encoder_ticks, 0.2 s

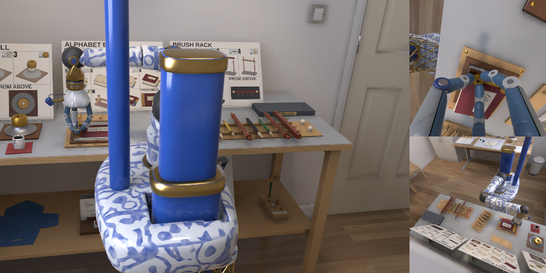R joints 16 83 92 109 -84 90 104, 413 265 852, 1 -1 -100, 98 -18 1, 15, tips 0 -16 146, 17 4 146, -10 10 145. Torso joints 503. Base. Camera -1033 200 1476, 88 -24 -41, -23 -97 6
2230,2996,3089,3289,1095,3070,3229,15,0,-16,146,17,4,146,-10,10,145,503,0,0,2048

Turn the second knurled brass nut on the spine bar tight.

2229,2995,3083,3291,1092,3063,3436,0,1,4,135,-13,-6,128,11,-7,130,505,0,0,2048
